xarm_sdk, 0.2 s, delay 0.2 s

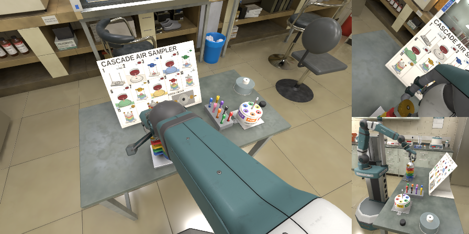R -12 531 972, 0 0 -100, -11 99 0, 4, tips 2 34 123, 24 62 126, 6 44 69. Base. Head 70 52. Camera -35 244 1422, 21 58 -79, 94 -34 0
arm.set_servo_cartesian([-12.0, 530.7, 971.9, -180.0, 0.0, -173.9])
arm.set_gripper_position(34)
arm.move_thumb(2.3, 34.4, 123.3)
arm.move_index(23.9, 62.4, 125.6)
arm.move_middle(6.1, 44.2, 69.1)
base.move(0.0, 0.0, 0.0)
head.move(70.0, 52.0)

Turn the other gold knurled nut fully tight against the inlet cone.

arm.set_servo_cartesian([-9.8, 530.7, 972.2, -179.9, 0.1, -174.2])
arm.set_gripper_position(0)
arm.move_thumb(18.9, 39.7, 121.1)
arm.move_index(16.3, 57.5, 122.8)
arm.move_middle(6.1, 44.2, 69.7)
base.move(0.1, 0.0, 0.0)
